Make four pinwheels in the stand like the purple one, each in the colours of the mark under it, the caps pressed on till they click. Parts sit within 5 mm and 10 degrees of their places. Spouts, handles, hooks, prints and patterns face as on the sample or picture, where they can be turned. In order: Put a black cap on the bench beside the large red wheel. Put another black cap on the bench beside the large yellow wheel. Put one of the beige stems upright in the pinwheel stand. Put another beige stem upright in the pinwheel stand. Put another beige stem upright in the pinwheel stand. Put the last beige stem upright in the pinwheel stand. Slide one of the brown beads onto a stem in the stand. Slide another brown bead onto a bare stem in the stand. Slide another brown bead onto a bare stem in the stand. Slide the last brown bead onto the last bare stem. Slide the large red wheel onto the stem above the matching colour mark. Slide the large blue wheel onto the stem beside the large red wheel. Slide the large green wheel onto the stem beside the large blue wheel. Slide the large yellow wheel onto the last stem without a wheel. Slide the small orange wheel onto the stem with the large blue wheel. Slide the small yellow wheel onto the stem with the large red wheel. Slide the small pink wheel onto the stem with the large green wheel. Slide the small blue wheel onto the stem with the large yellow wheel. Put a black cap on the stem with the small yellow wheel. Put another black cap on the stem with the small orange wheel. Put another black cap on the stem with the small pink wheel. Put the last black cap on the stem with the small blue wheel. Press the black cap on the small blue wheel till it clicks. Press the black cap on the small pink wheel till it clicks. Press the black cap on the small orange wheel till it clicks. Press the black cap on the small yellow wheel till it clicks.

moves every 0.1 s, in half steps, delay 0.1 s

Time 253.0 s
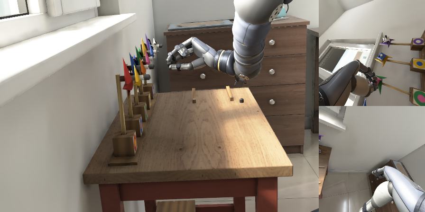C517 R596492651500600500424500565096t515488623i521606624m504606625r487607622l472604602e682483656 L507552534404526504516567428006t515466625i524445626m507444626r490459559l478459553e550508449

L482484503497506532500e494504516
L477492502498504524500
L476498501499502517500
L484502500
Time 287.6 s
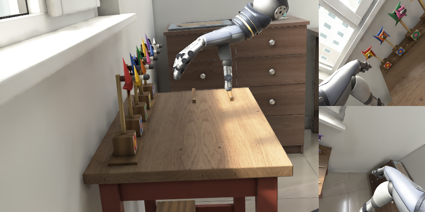C517 R596492651500600500424500565096t515488623i521606624m504606625r487607622l472604602e682483656 L522551467469592477595528486096t515512623i521394624m504394625r487393622l472396602e560446431

hold
hold
hold
hold
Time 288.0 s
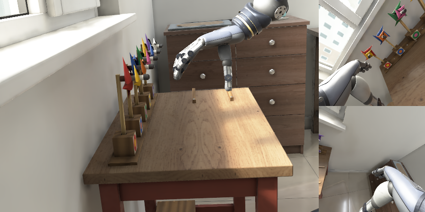C517 R596492651500600500424500565096t515488623i521606624m504606625r487607622l472604602e682483656 L522551467469592477595528486096t515512623i521394624m504394625r487393622l472396602e560446431

hold
hold
hold
hold
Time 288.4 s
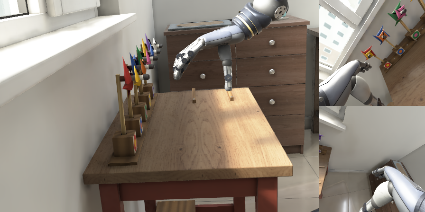C517 R596492651500600500424500565096t515488623i521606624m504606625r487607622l472604602e682483656 L522551467469592477595528486096t515512623i521394624m504394625r487393622l472396602e560446431

hold
hold
hold
hold
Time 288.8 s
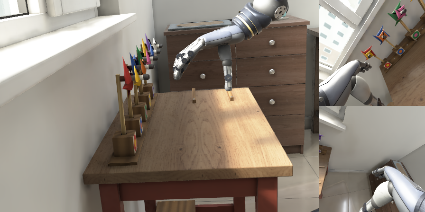C517 R596492651500600500424500565096t515488623i521606624m504606625r487607622l472604602e682483656 L522551467469592477595528486096t515512623i521394624m504394625r487393622l472396602e560446431

hold
hold
hold
hold
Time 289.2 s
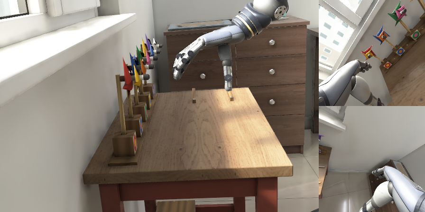C517 R596492651500600500424500565096t515488623i521606624m504606625r487607622l472604602e682483656 L522551467469592477595528486096t515512623i521394624m504394625r487393622l472396602e560446431

hold
hold
hold
hold
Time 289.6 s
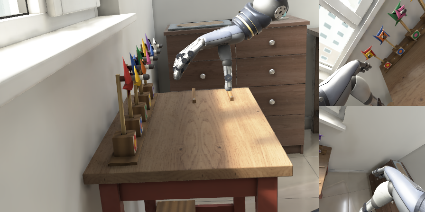C517 R596492651500600500424500565096t515488623i521606624m504606625r487607622l472604602e682483656 L522551467469592477595528486096t515512623i521394624m504394625r487393622l472396602e560446431

hold
hold
hold
hold
